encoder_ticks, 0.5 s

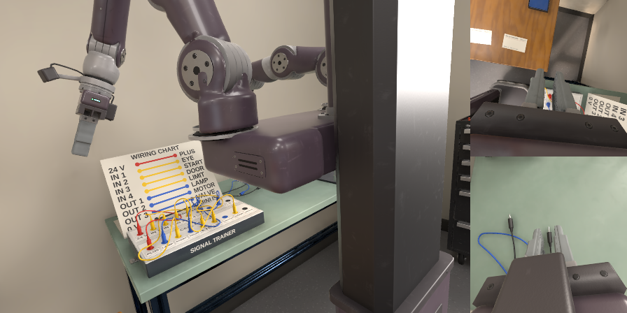R joints -9 77 5 73 112 -46 -34, 548 -261 917, 14 -66 -74, -98 -21 0, 21. L joints 27 18 -11 143 -53 28 -69, 304 407 1178, 0 43 -90, 100 0 0, 18. Torso joints 871. Base. Camera -330 429 1240, 82 -54 -22, -57 -81 -12
1943,2923,2110,2883,3321,1522,1659,21,2355,2257,1917,3675,1443,2369,1259,18,871,0,0,2048

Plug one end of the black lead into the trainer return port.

1943,2977,2107,2832,3310,1514,1663,21,2355,2258,1917,3675,1443,2369,1259,18,871,0,0,2048
